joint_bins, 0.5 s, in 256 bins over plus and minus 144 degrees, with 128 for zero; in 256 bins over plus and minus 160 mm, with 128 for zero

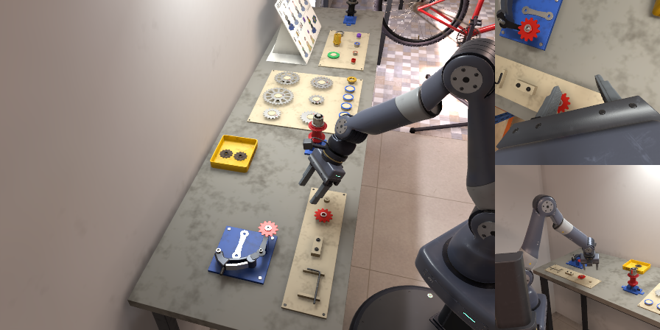R joints 69 31 101 42 38 92, 311 -387 73, 48 -10 -87, -20 -98 0, 68. Torso joints 512. Base. Camera 838 255 929, -34 -66 -67, -87 49 -4

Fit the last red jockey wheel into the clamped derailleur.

126 123 138 134 123 122 157 128 128 128 128
